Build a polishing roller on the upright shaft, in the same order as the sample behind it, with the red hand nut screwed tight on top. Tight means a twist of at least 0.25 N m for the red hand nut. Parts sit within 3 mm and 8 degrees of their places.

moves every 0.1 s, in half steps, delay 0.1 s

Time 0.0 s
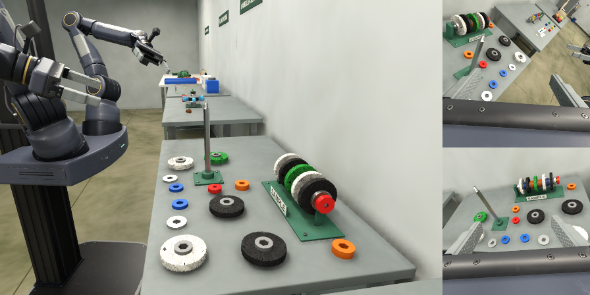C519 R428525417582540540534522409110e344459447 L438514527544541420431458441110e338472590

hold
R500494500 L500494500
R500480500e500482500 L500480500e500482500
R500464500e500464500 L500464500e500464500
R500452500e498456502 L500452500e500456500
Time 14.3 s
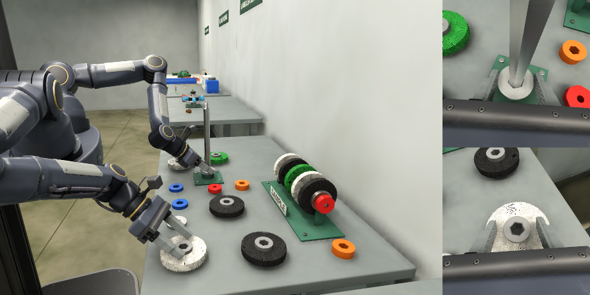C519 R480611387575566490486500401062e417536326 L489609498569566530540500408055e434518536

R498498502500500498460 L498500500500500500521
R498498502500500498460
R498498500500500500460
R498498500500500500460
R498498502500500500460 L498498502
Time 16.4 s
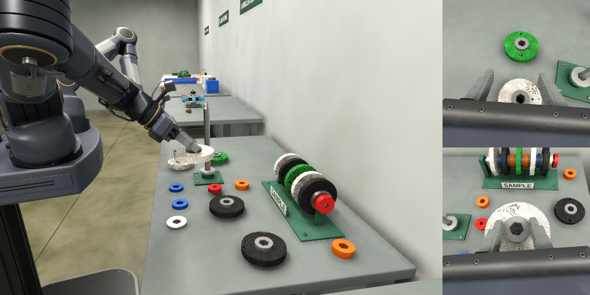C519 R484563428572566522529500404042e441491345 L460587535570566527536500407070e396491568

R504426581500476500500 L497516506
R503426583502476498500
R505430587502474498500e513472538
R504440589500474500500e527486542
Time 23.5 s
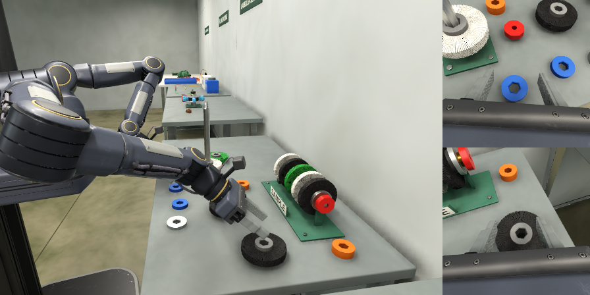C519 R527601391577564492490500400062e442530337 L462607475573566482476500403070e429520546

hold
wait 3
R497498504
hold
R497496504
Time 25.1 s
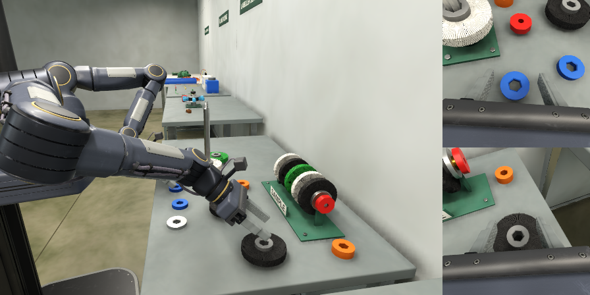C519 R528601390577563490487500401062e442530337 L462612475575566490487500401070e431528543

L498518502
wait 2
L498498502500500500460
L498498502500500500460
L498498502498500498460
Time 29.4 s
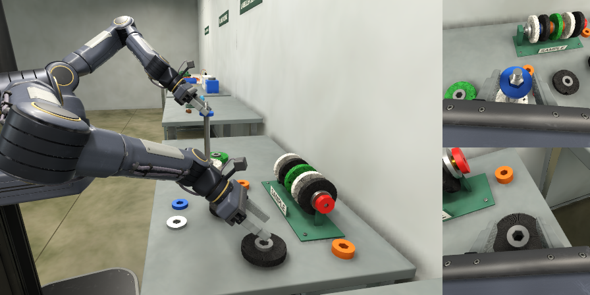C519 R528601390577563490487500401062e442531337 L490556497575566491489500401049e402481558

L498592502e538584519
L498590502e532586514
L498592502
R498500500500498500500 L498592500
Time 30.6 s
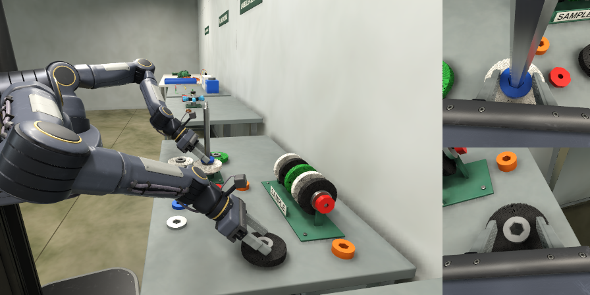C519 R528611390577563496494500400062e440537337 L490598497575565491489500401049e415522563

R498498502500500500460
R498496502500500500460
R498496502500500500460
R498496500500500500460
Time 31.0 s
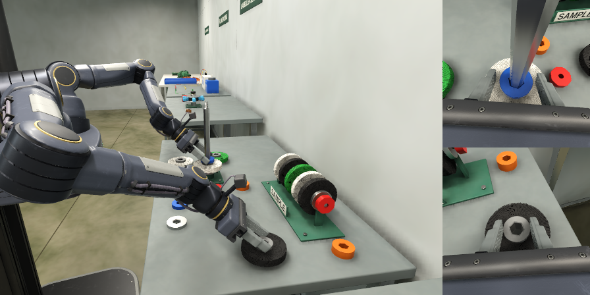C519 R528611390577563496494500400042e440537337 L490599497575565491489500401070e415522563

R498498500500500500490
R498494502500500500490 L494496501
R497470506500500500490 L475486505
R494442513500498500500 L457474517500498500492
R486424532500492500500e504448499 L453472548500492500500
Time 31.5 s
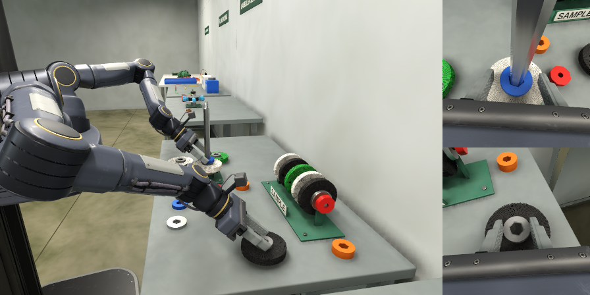C519 R528608390577563496494500400042e441535337 L488597497575565492489500401070e413521564

R479416554500484498500 L459478579500484498500
R475418571500480498500 L481492598500478498500
R471422583500478500500 L504504609500472498500
R471428585498478500500 L524514608500470498500
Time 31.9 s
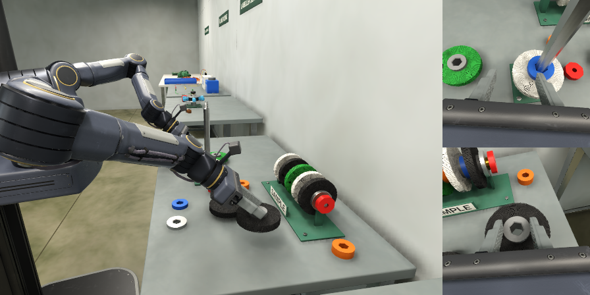C519 R524592401578563504504500400042e442522337 L480593512576565500499500400062e402517572

R469428583500476500500 L535518605501472496500
R467426584500476500500 L546522599501472496500
R469430583500478500500 L551524585500474498500
R469430585500478500500 L550520563500480498500
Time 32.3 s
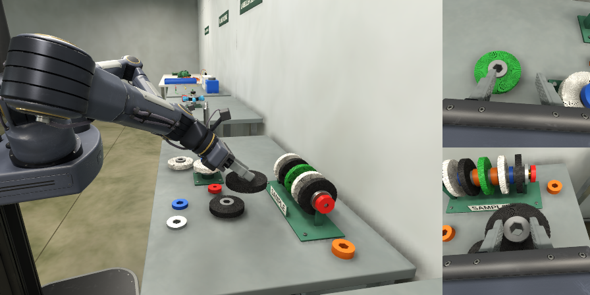C519 R518576419576563516521500402042e446509342 L488597535576563516521500402062e398520575

R469428585500476500500e514448534 L539514543500486498500
R467426584500476500500 L519508521500492498500
R467428582502478500500 L505502505
R467428582502478498500
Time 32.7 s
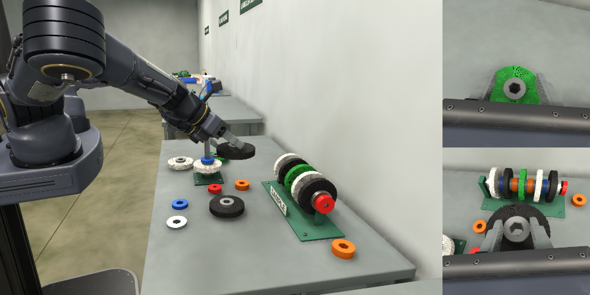C519 R512561437571564529538500407042e449496350 L497601545574562525532500405062e401523573

R467428584500476498500
R467428584500476500500e506454543
R467428584500478500500e507462541
R467432584500476500500e509468541 L498498500
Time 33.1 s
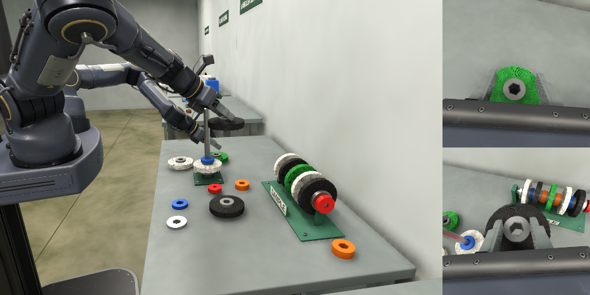C519 R505546455566563541553500415042e450485359 L497601545574562525532500405062e401524573

R464434588500476500500e514476544
R464446590502476500500
R461460596502474500500
R459478599500474500500
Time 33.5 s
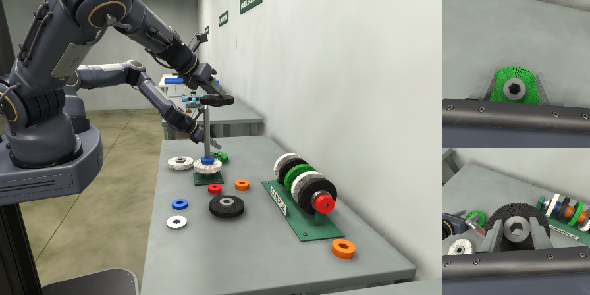C519 R498533475557564552567500426042e453479368 L497601545574562525532500405062e401524573

R459494598500478498500e546520568
R465506582500482500500
R474510557500486500500
R486506528
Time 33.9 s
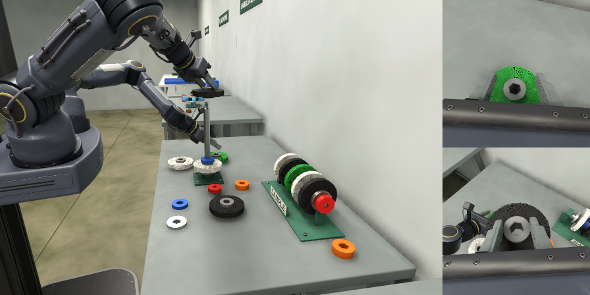C519 R491531493549563560578500437042e462482382 L497601545574562525532500405062e401524573

hold
hold
hold
hold
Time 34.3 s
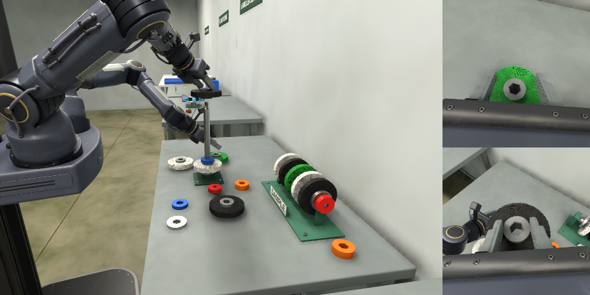C519 R489532499546564562580500440042e463483385 L497601545574562525532500405062e401523573

hold
R499498496 L498498498
hold
R499498496
L500498498
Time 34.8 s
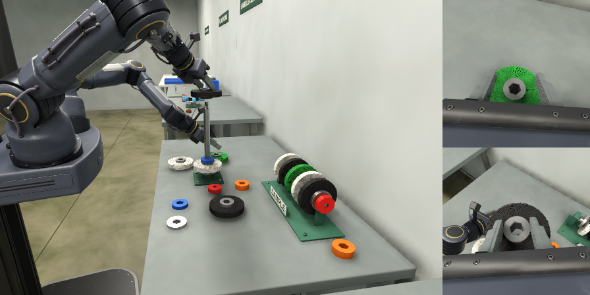C519 R489532499546564562580500440042e463483385 L497601545574562525532500405062e401523573

hold
hold
R496514497
R496532497
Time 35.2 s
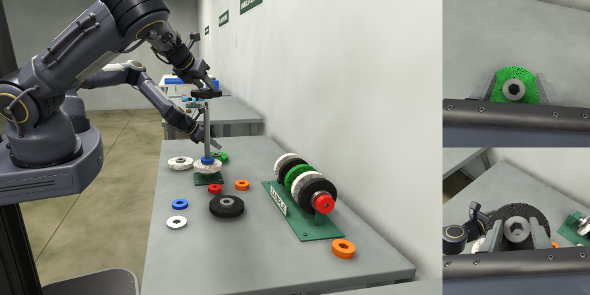C519 R489532499546564562580500440042e463483385 L497601545574562525532500405062e402524573

R498540498
R498540498
R496540499e518532502
R498546500
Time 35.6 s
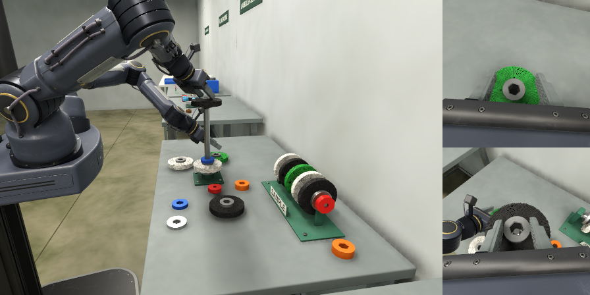C519 R489541498546564562580500440042e465486385 L497601545574562525532500405062e402524573

R500562498
R498580498
R498592498e529578508
R498594498
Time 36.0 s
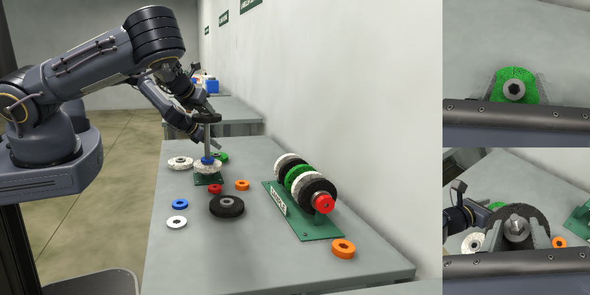C519 R489556499546564562580500440042e470496387 L497601545574562525532500405062e402524573

R498598498
R498598498
R498588498
R498580498
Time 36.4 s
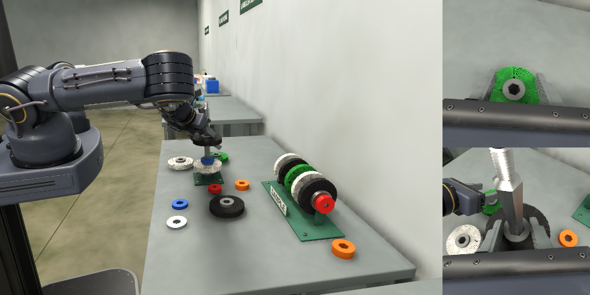C519 R489578498546564562580500440042e475514389 L497601545574562525532500405062e402523573

R498558498
R498536498
R498516498
hold
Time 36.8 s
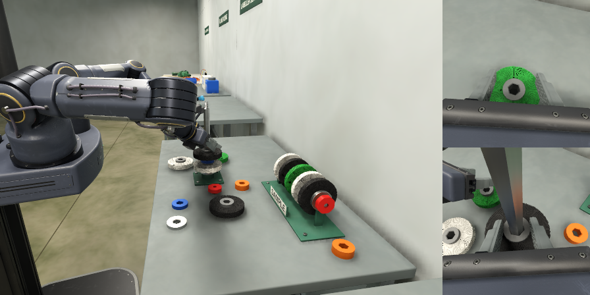C519 R489589498546563562580500440042e476526389 L497601545574562525532500405062e402524573

hold
hold
R498498498500500500520
hold
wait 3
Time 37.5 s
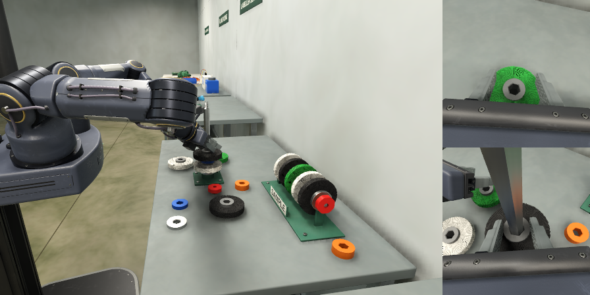C519 R489589498546564562580500440042e476527389 L497601545574562525532500405062e402524573

R498498500
hold
hold
R491492489
R480480469
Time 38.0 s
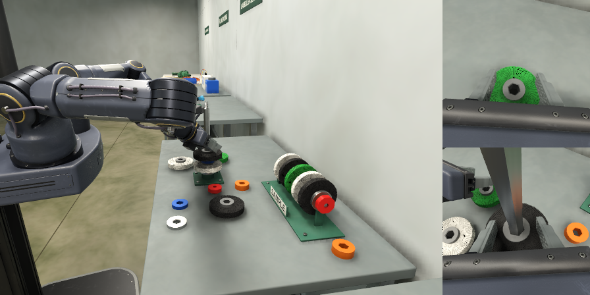C519 R489589498546564562580500440062e476526389 L497601545574562525532500405062e402524573

R479472441502502500508e485488442
R489474416502506500500
R509486400500510498500
R533502399500516498500
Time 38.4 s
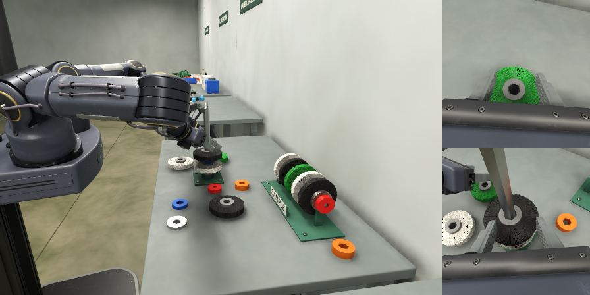C519 R485584487547563561579500439063e472523378 L497601545574562525532500405062e402523573

R554518412500518500500
R570528426500518500500
R582538460500516498500
R584548503500512498500
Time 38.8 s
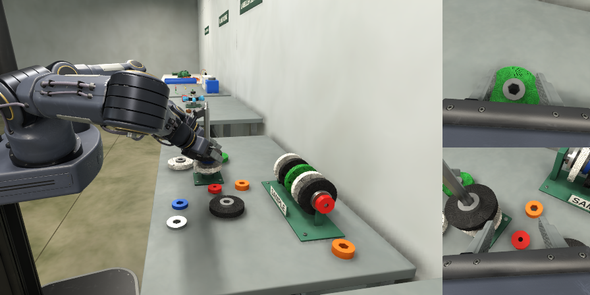C519 R496587468555563555571500430070e465522362 L497601545574562525532500405062e402523573

R580552537500508500500
R572552552
R562548552
R547538542
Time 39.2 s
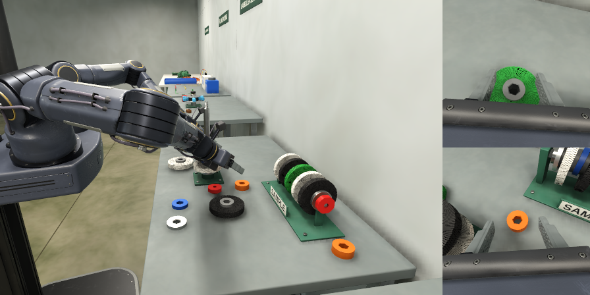C519 R514599473558563552566500425070e469531371 L497601545574562525532500405062e402523573

R527522528
R509508511
hold
R498498500
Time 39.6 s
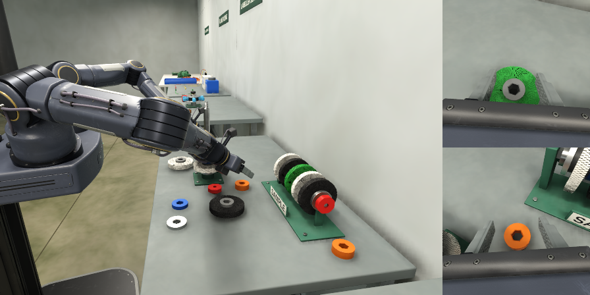C519 R521605479558563552566500425070e472535379 L497601545574562525532500405062e402523573

L498498500
R498506502500498500500
R498522502500492500500
R498534500500490500500
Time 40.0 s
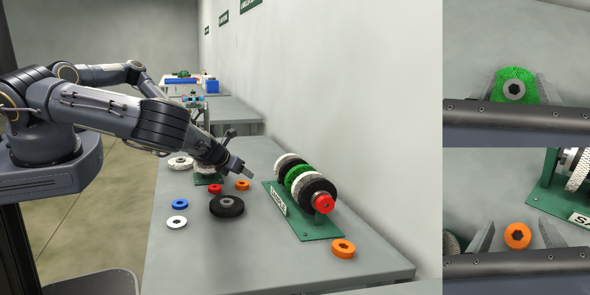C519 R521605479558563552567500426070e472535379 L497601545574562525532500405062e402523573

R498536500500492500500
R496534499502494500500
R498530498
R498522498
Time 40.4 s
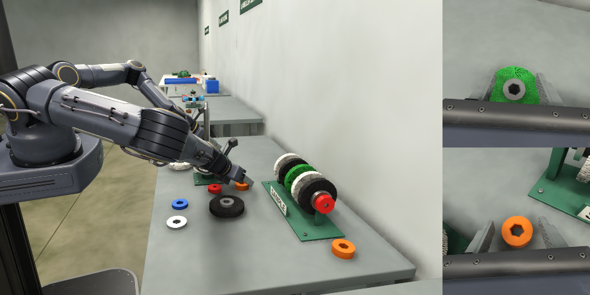C519 R521614479554562556572500430070e471540379 L497601545574562525532500405062e402523573

R498510500
hold
hold
R498496500500500498460
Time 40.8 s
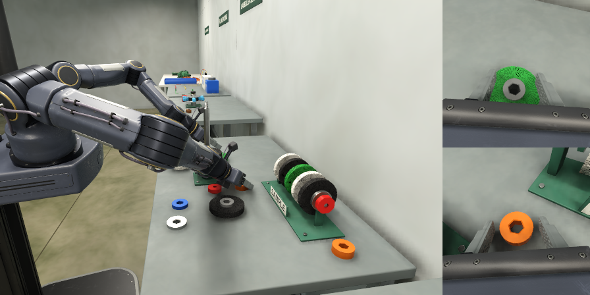C519 R521616479554562556571501430070e471544379 L497601545574562525532500405062e402523573

R498496500500500498460
R498498500500500500460
hold
R498498500500500500460
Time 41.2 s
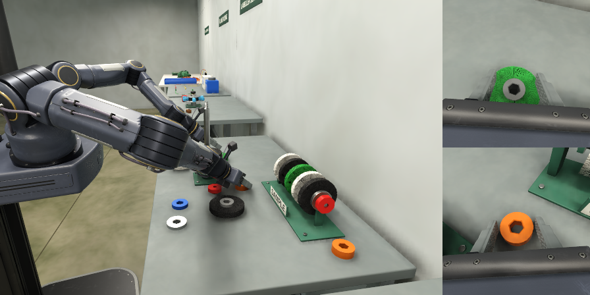C519 R520616479555562556572500430052e470544379 L497601545574562525532500405062e402523573

R498498500500500500490
R498484500500500500490
R498456500500500500490
R494426503
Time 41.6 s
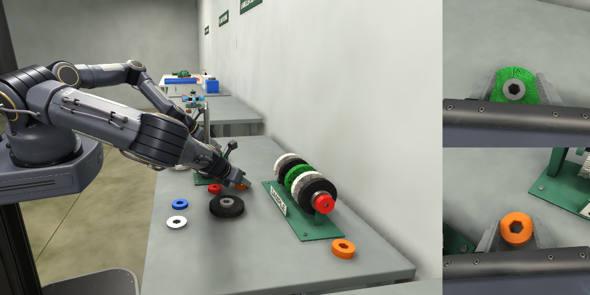C519 R520615479555562556571500430050e471543379 L497601545574562525532500405062e402523573

R487404506
R483392508
R480390512
R478386513e496404503
